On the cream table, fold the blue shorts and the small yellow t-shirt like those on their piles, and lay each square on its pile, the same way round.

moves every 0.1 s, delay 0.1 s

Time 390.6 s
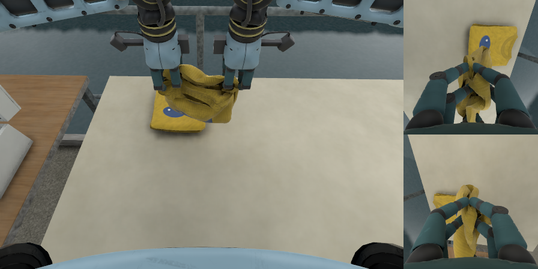C558 R518578335500599514500514401000t519490631i519505632m481501630r481483629e586525295 L482578335500599514499486599001t518508631i519491631m481505627r481527630e412527295 E500557

B518529497
B514523497
B510516498
B506509499
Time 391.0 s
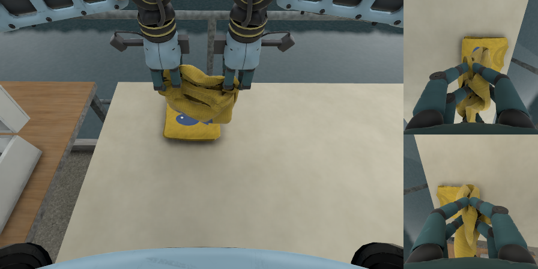C558 R518578335500599514500514401000t519490631i519505632m481501630r481483629e588525293 L482578335500599514499486599001t518508631i519491631m481505627r481527630e413527294 E500557

hold
hold
hold
hold
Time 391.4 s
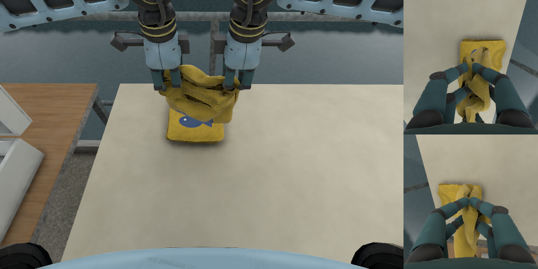C558 R518578335500599514500514401000t519490631i519505632m481501630r481483629e587525294 L482578335500599514499486599001t518508631i519491631m481505627r481527630e413527294 E500557

hold
hold
hold
hold
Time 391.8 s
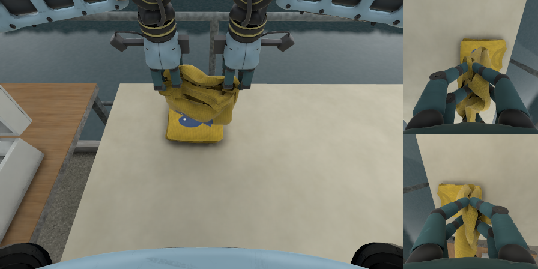C558 R518578336500599514500514401000t519490631i519505632m481501630r481483629e587525294 L481578335500599514499486599001t518508631i519491631m481505627r481527630e413527294 E500557

hold
hold
hold
hold
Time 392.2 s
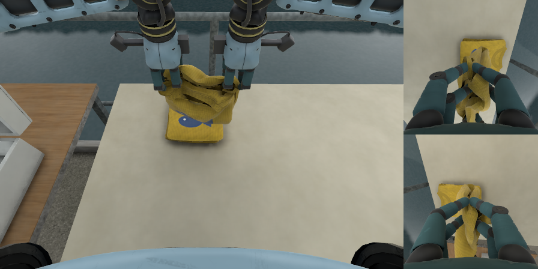C558 R518578336500599514500514401000t519490631i519505632m481501630r481483629e587525294 L481578335500599514499486599001t518508631i519491631m481505627r481527630e413527294 E500557

hold
hold
hold
hold
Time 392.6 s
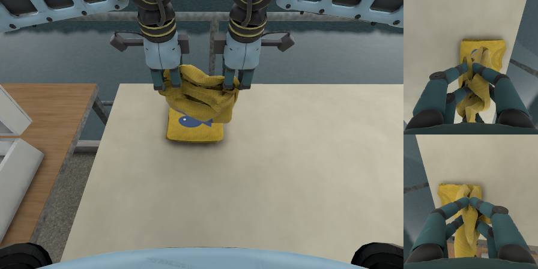C558 R518578336500599514500514401000t519490631i519505632m481501630r481483629e587525294 L481578335500599514499486599001t518508631i519491631m481505627r481527630e413527294 E500557

hold
hold
hold
hold
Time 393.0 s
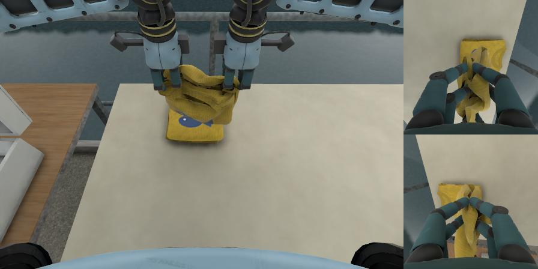C558 R518578336500599514500514401000t519490631i519505632m481501630r481483629e587525294 L481578335500599514499486599001t518508631i519491631m481505627r481527630e413527294 E500557

hold
R498499494498500500500 L498500492498500500500
R496500488495500500500 L496500484494500500500
R493501481491500500500 L493502475490500500500
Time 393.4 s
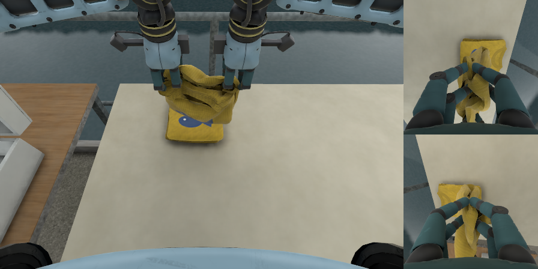C558 R518578335500599513500513401000t519490631i519505632m481501630r481483629e587525294 L481578335500599513499487599001t518508631i519491631m481505627r481527630e413527294 E500557

R491503477488500500500 L492505470486500500500
R491505478487500500500 L491509470484500500500
R492508481486500500500 L492512473483500500500
R493513485486500500500 L493517478482500500500
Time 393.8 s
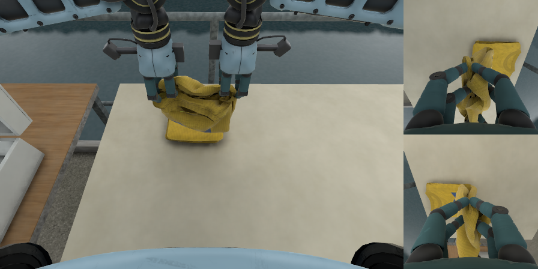C558 R516579329500600502500502400000t519490631i519505632m481501630r481483629e585526295 L479580326500600500499500600001t518508631i519491631m481505627r481527630e410529293 E500557

R495519488487500500500 L494522483482500500500
R496521492490500500500 L496524488483500500500
R497520495492500500500 L497522492487500500500
R499512497 L499514496492500500500m500522483
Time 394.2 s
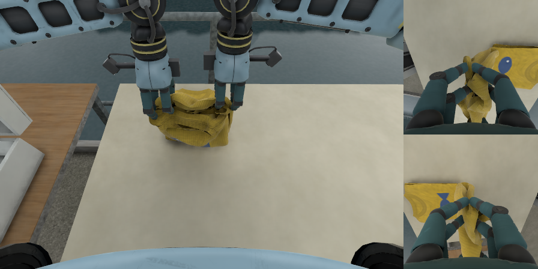C558 R514585324501599487501487401000t519490631i519505632m481501630r481483629e582529298 L477586319500598479499521598001t518508631i519491632m481504627r481527630e409534294 E500557

R500506498
hold
hold
hold
